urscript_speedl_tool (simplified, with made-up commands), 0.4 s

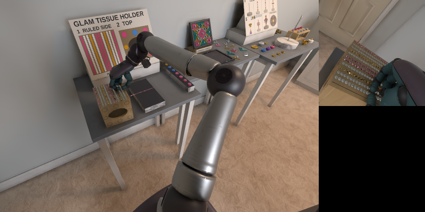R -174 451 551, -10 99 -4, -93 -11 -35, 0, tips 18 37 106, 19 54 107, 7 43 70, -10 40 63, -21 39 57. Base. Camera 578, 0 71 71, 100 0 0

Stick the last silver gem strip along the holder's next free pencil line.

speedl(in_tool([0.000, 0.000, 0.000, 0.00, 0.00, 0.00]), a=5)
rq_move(255)
set_thumb([0.000, -0.004, 0.001])
set_index([-0.001, 0.006, 0.000])
set_middle([0.000, 0.000, 0.000])
set_ring([0.000, 0.000, 0.000])
set_little([0.000, 0.000, 0.000])
set_base([0.000, 0.000, 0.000])
